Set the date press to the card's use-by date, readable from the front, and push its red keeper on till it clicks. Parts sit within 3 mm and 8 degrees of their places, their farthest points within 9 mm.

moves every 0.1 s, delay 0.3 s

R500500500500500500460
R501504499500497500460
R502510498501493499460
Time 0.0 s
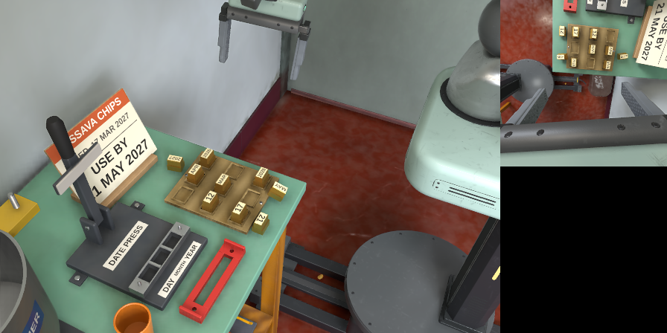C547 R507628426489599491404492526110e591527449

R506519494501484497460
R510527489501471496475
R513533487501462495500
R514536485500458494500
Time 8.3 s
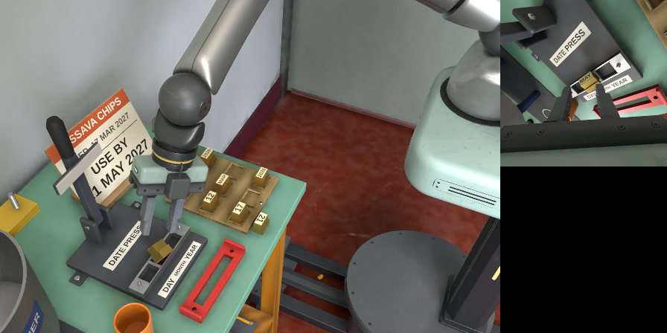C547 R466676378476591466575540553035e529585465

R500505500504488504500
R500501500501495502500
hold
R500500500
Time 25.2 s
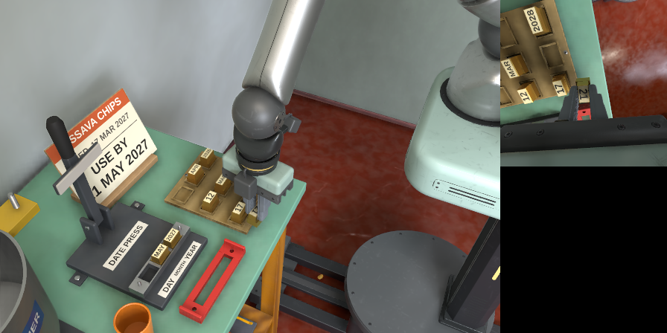C547 R505680392500600500575500433015e545556439

R475495485500547501500e496508481
R475495486500547501500e496510480
R475496485500548500500e497512478
R475497485500548500500
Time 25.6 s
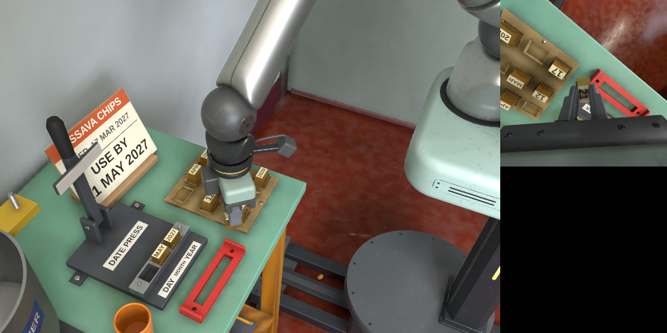C547 R494676385500600500512500401015e544559430

R475498486500548501500
R476499485500547501500
R475500485500547500500
R475501485500548500500
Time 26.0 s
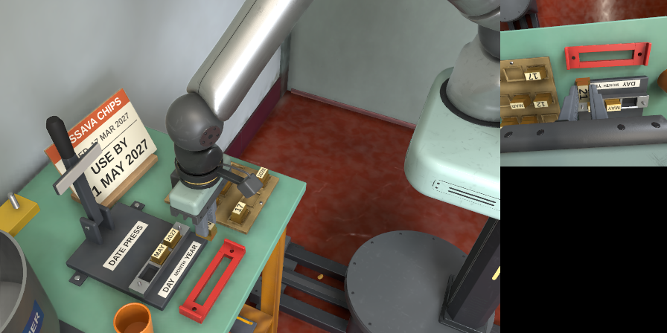C547 R483675378501600500442501419015e543565419

R475502485500548501500
R476503485500546501500
R477505487500543501500
R481507490500535500500
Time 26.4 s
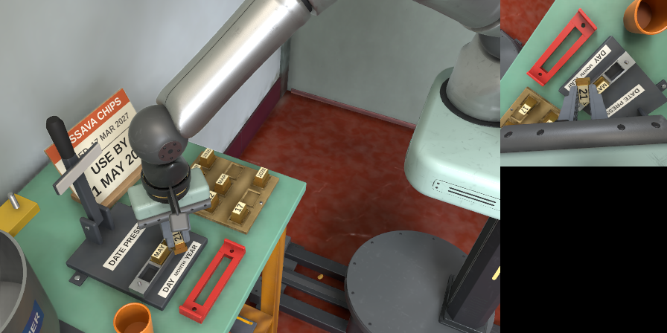C547 R472675372501600500402501478015e541575409

R488508493500523500500
R494507496500512501500
R498503499500505501500
hold
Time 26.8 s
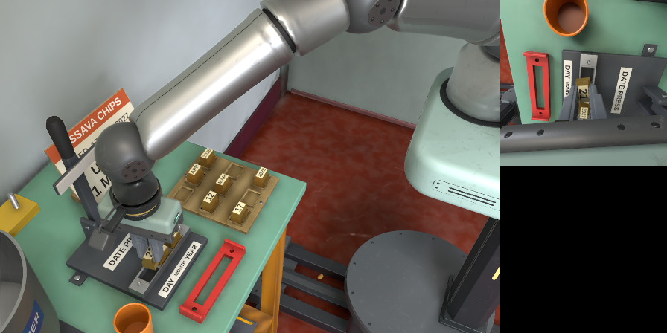C547 R463678366501600500407501536015e538586403

hold
hold
R500504500
R501508500
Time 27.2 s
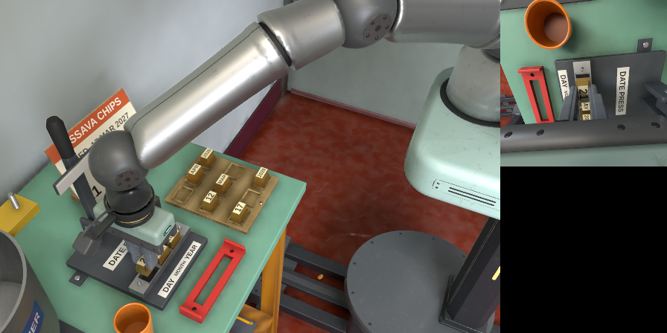C547 R462679366500600500410500543015e538587403

R501509500
R500508500
R500509500
R500509500
R500507500
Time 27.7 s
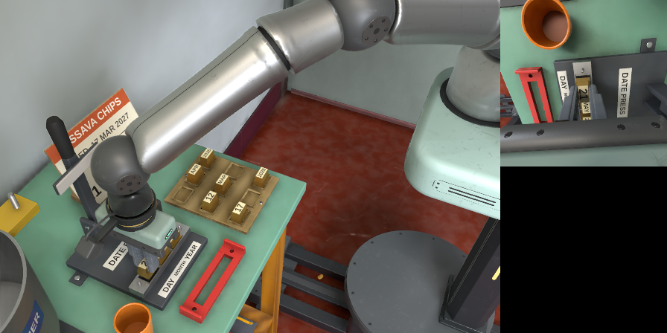C547 R463682366500600500410500543015e538589402

R500505500
R500503500
R500501500500500499500
hold
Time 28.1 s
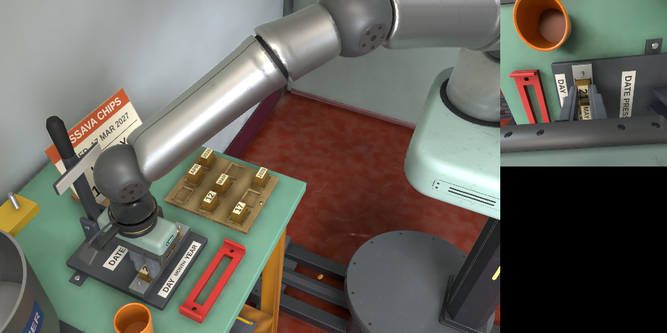C547 R463686366500600500410500543015e537591402

hold
R500501501500500500540
R500501501500500500540
R500500500500500500527
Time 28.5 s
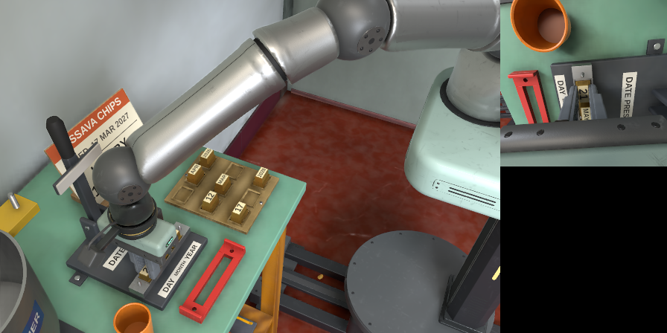C547 R463686366501600500410500543015e537592402

hold
R500499500
R500495500
R500489500
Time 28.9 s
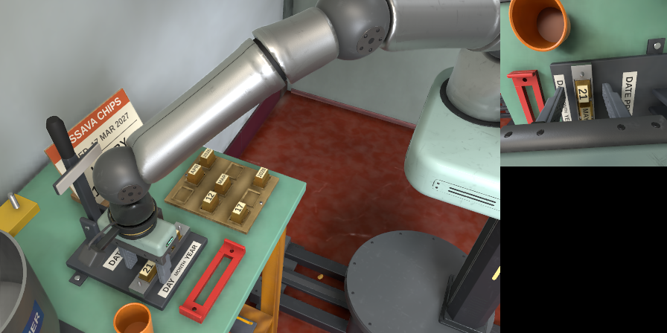C547 R463686366501600500410500543056e537592402

R501484500
R502482500498498499500
R506485498492495495500
R511490498485492491500
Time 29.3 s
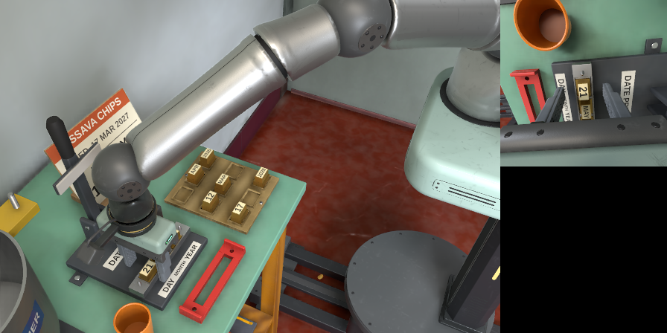C547 R463683366501600500410500543056e538589403

R516493496477491490500e487488540
R520494495471491490500
R521494495468492494500
R521496494467496499500
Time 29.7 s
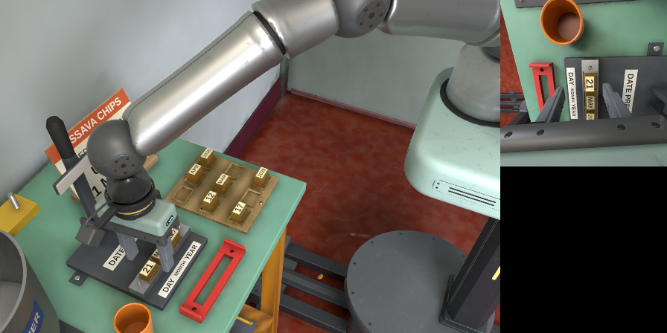C547 R466677365510598485407515533056e534584413

R522497495468503505500
R521499497471509511500
R521503498479514516500
R519507500487519518500
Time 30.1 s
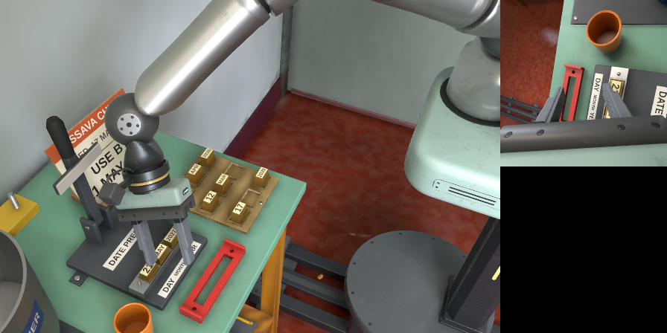C547 R475675363519580443406531513056e530579438

R519513503497520516500
R516517506504519514500
R511516504505514509500
R504513503504507504500
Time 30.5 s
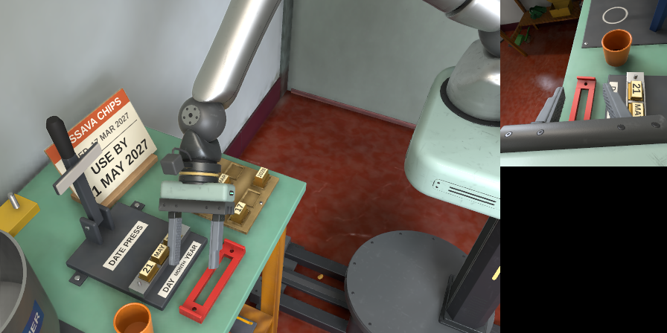C547 R484678362485562423405513529056e530586469

R501509501502503502500
R501504500
hold
hold
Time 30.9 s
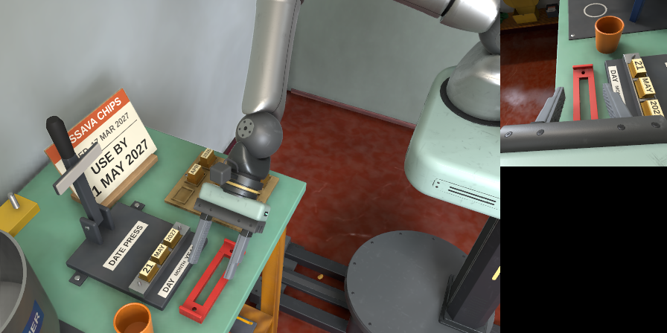C547 R488684364466564431411500545056e529600479

R500507500500499499500
R500513500
R500515499
R500513500
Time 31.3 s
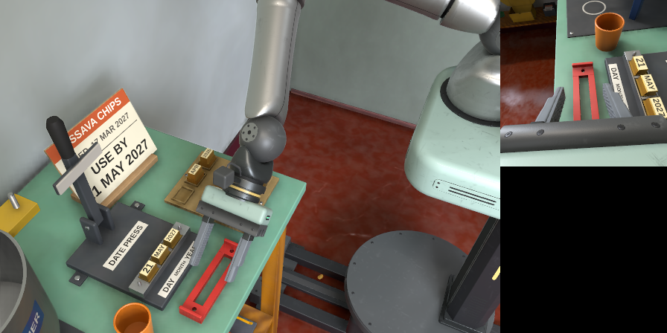C547 R488684364465564431411500545056e529601479

R500510500
R500506500
R500503500
hold
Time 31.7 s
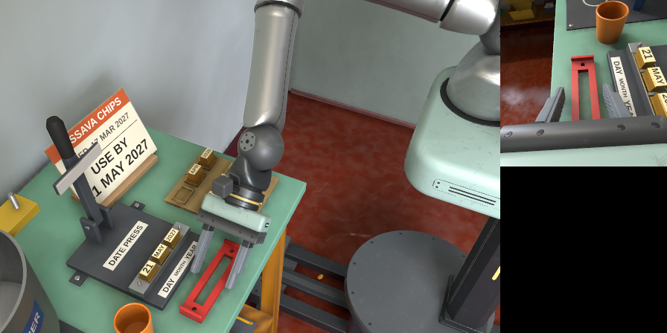C547 R488690364466564431410501545056e528607480

hold
hold
R500500500500500500460
R500500500500500500460
R500500500500500500460
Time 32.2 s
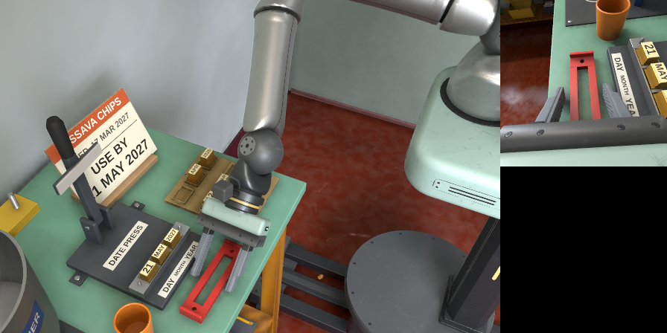C547 R488692364466564431411500545056e528608480

R500500500500500500490
R500497500500500500490
R500491500500500500490
R497483501
R491476503
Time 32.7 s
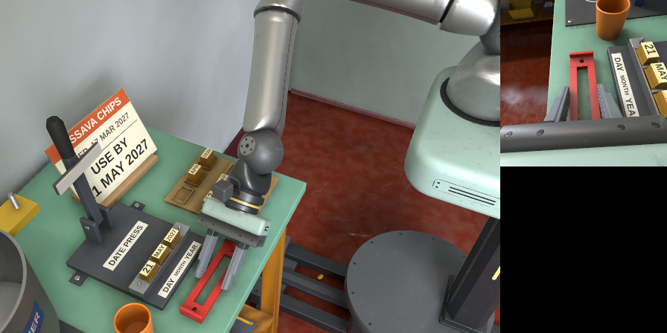C547 R488692364466564431411501545040e528607480

R481474507
R468476512500499500500
R461483515
R461491515500499500500
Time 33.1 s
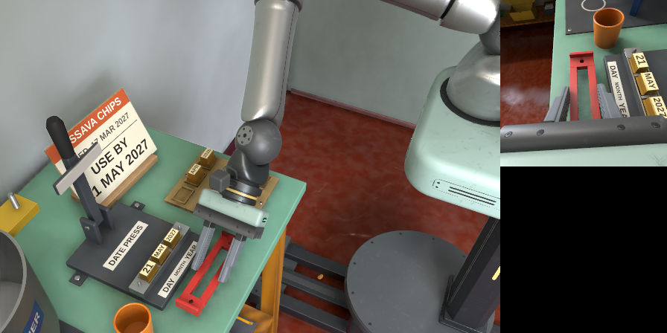C547 R486683365466564431410500545040e529595477

R468498512501499501500
R480504507
R491506504
R497503502
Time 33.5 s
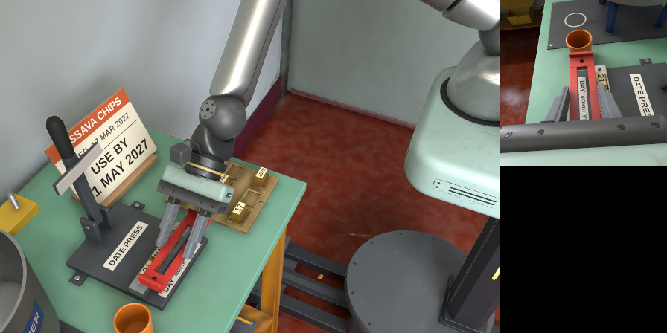C547 R469677371467564430410500543040e530583468

hold
R500500500
hold
R500502500
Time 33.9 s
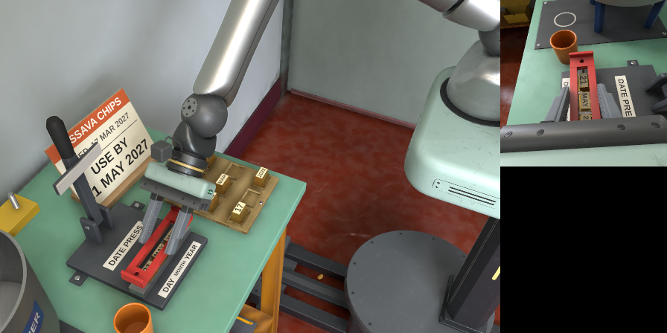C547 R465679372467564431410500543040e530584467

R501505500499499499500
R501507500
R500507499
R500506499
R500506500
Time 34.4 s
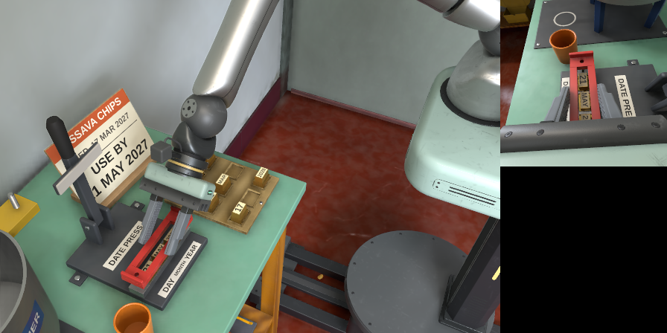C547 R466680372468564430409501542040e529586467

R500505501
R500503500
hold
hold
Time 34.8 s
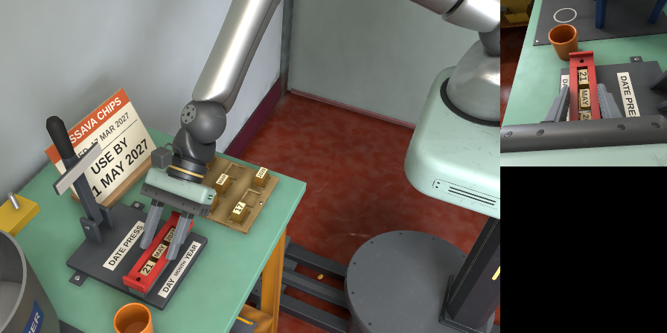C547 R466683372468564430409501542040e528589468

R500502500
R500505500
R500507500
R500508500501500500500
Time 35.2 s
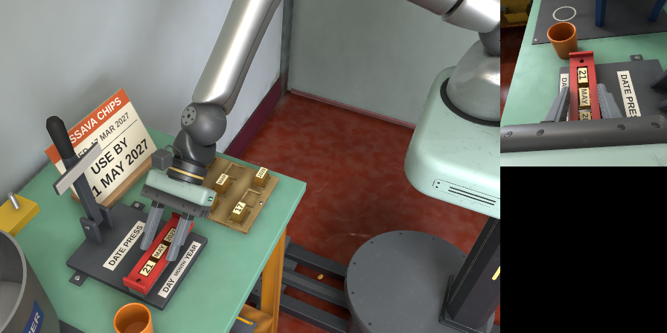C547 R466684372468564430409501542040e528589468

R500512500502500499500
R500515500
R500519500503500498500
R500521500
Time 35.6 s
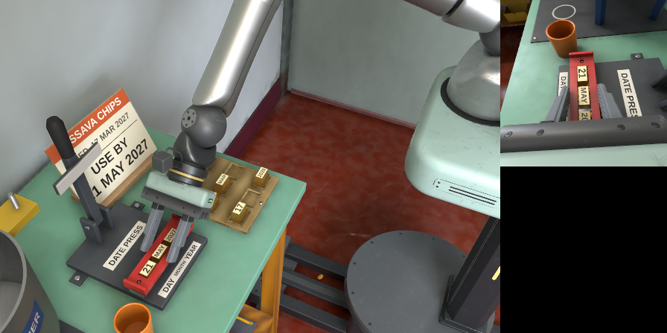C547 R465685372468564430409500542040e528590468

R501518500503500498490
R501514500502500498490
R501508500501500499490
R501502500500500499500
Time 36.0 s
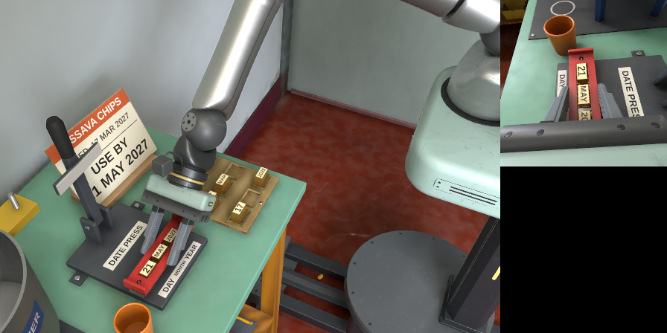C547 R465687372468565431409500542040e527591467

R501497500499500500500
R501492500
R501491500
R501495501499500500500
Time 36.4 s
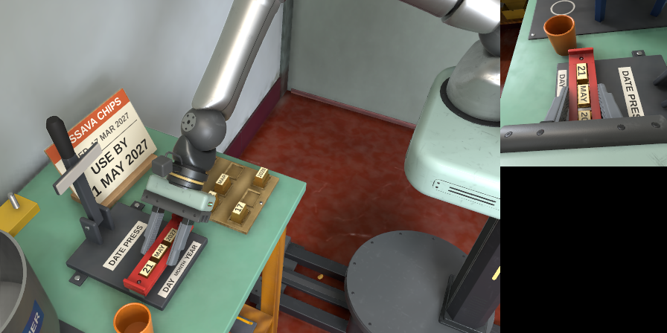C547 R465687372468565431409500542040e528591468

R499500500
hold
hold
hold
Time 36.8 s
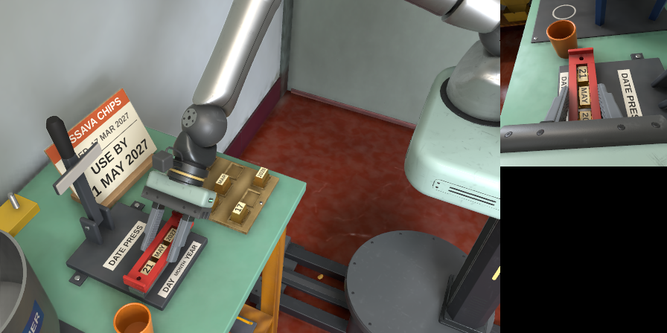C547 R466684372468564430409501542040e528590468

R500503500501500500500
R500505500
R500505500
R500504500
hold
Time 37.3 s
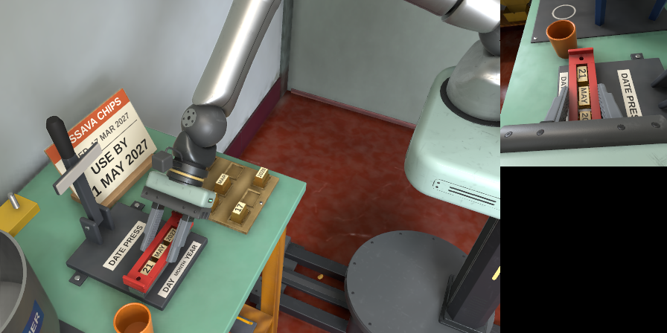C547 R466685372468564431409500542040e528590468

R500501500
hold
hold
R500501500500500500512
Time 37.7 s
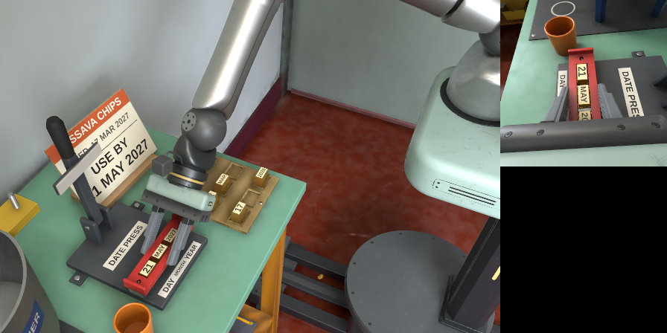C547 R465686372468565431409500542040e528591468

hold
hold
hold
R500495500
R500487501499500500500
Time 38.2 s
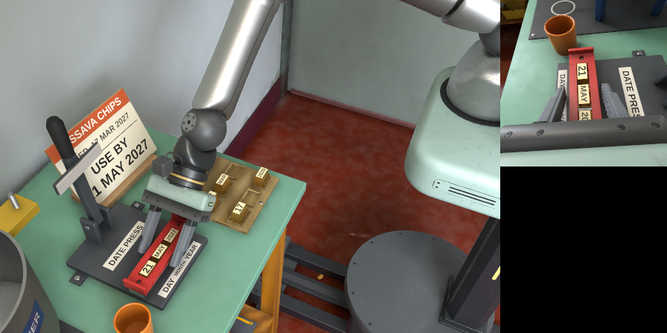C547 R466687372468565431409500542052e528591467

R500484501499500501500
R500488501
R500494500
R500497499
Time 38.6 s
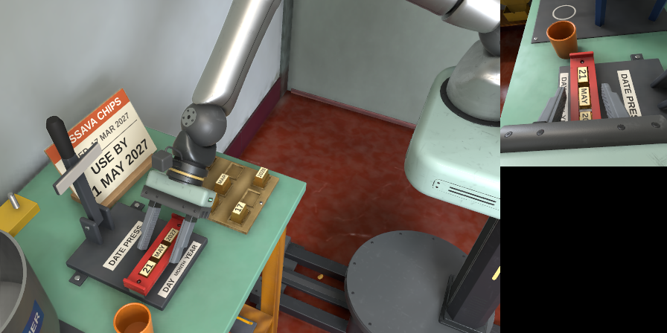C547 R465682372467564430409500542052e529588468

hold
hold
hold
R500500500500500500469
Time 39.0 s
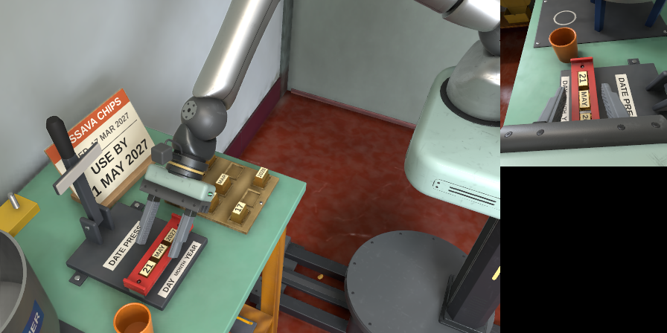C547 R465680372467564430409500542052e529586468

hold
hold
hold
hold
hold
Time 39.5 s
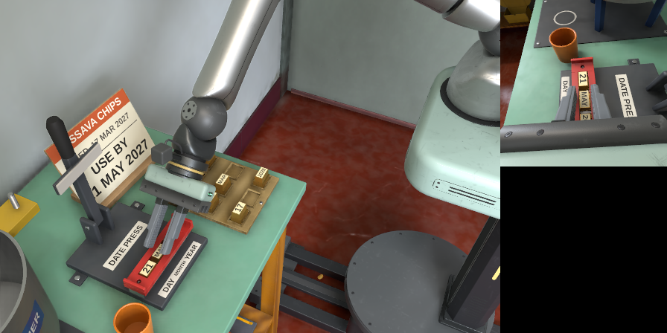C547 R465680372467564430409500542021e529586468

R500503501
R501507501500501500500
R500509500500501499500
R500510500501500499500
R500512500
R501515501502500499500
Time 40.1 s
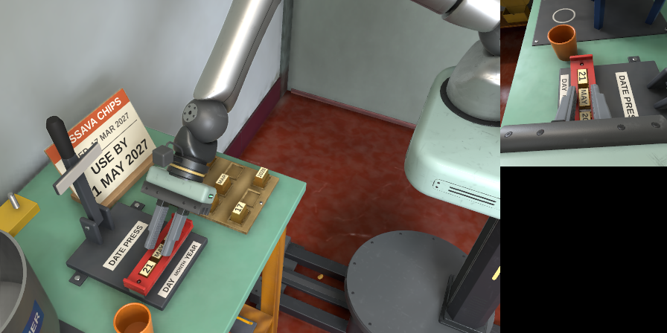C547 R466682372467564430410500543021e529588469

R501519501503500498500
R501522501
hold
R500521502
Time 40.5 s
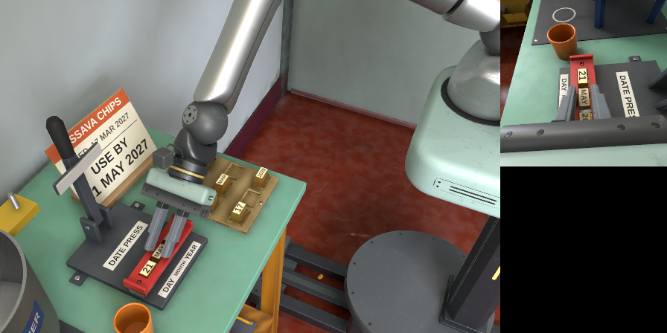C547 R466683372467564430409499542021e528589468

R500515501503501498500
R501507501502501498500
R501500500501500499500
R501493499
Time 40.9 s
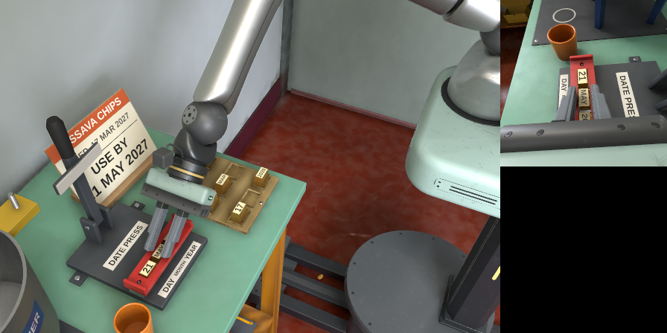C547 R465683372467563430410500543021e528590469

R500492500
R500496500500500500500
hold
hold
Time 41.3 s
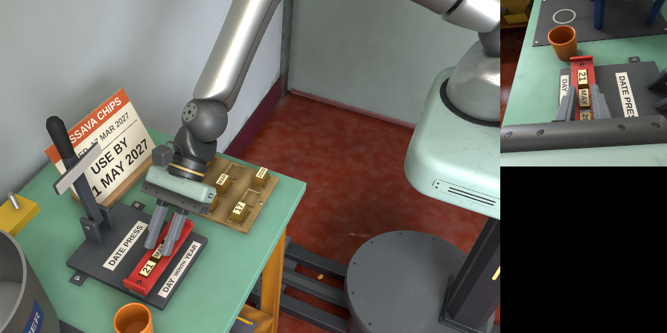C547 R466681372467564430410500543021e529586468

R501499500500500500531
R500500500
hold
hold
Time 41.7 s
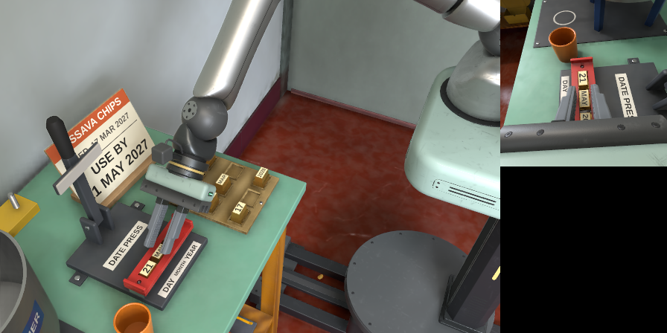C547 R466680372467564430410500543022e529587469

hold
R500504500
R500508500
R500509500
R500509500
